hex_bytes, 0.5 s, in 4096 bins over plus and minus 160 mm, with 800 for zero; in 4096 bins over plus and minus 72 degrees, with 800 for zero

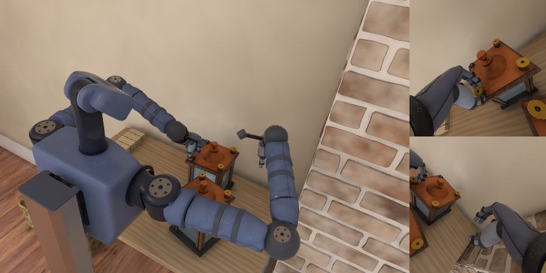R 262 791 921, 1 100 6, 18 -6 98, 37, tips 15 21 125, 23 72 125, 6 73 125, -10 40 66, -21 39 59. L 17 919 1072, 3 100 5, -48 6 -87, 21, tips 16 -29 125, 24 -65 126, 6 -65 125, -10 -40 66, -22 -39 60. Base. Camera 1994, 4 61 79, 100 -7 0

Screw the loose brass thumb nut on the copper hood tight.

8008008008008008009E38008008008008008008008008008008008008008008007E57FE80C7E9841D5AF9E81F6967787EC8B37C67F58C27B78018017B98057FE7D0800800800
